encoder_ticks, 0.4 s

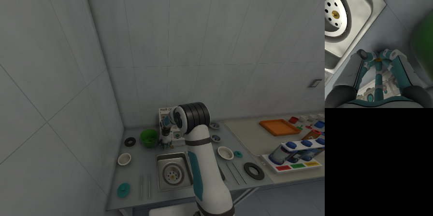R joints -8 38 102 0 39 20, 592 79 865, 0 0 -100, 98 -20 0, 16, tips 0 -16 147, 16 -5 147, 10 13 147, -9 12 147, -16 -5 147. Torso joints 684. Base. Camera 30 176 1648, 81 -10 -57, -13 -99 0
1953,2482,3212,2048,2497,2273,16,0,-16,147,16,-5,147,10,13,147,-9,12,147,-16,-5,147,684,0,0,2048

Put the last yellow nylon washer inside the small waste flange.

1953,2483,3211,2048,2497,2273,7,0,-11,147,11,-4,146,7,9,146,-6,8,146,-11,-4,146,684,0,0,2048
